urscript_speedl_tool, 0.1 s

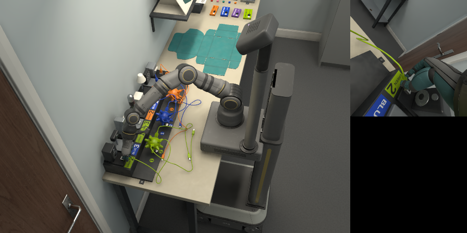R -317 1384 910, -13 99 4, -28 0 -96, 2, tips 14 29 104, 14 50 106, 6 38 53. Base. Camera 1491, -5 77 64, 100 7 0

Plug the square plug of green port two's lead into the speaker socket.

speedl(in_tool([-0.021, 0.000, -0.020, 0.00, 0.00, 0.00]), a=5)
rq_move(255)
set_thumb([0.000, 0.000, 0.000])
set_index([0.000, 0.000, 0.000])
set_middle([0.000, 0.000, 0.000])
set_base([0.000, 0.000, 0.00])
